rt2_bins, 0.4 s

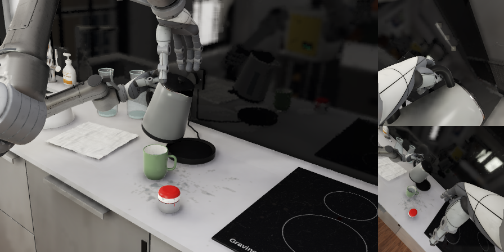R 333 -454 432, 0 0 -100, 100 0 0, 104, tips 9 -10 133, 25 112 135, 7 113 135, -11 113 131. L 781 -201 248, -3 -100 8, -94 0 -34, 0, tips 24 -78 123, 25 -78 97, 6 -46 71, -12 -42 62. Camera -430 -835 661, 84 37 -39, 42 -91 5

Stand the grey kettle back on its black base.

0 128 128 128 128 128 128 0 128 128 128 128 128 128 128 128 128 128 128 128 141 99 115 98 139 131 255 128 128 128 128 129 127 128 128 128 127 129 127
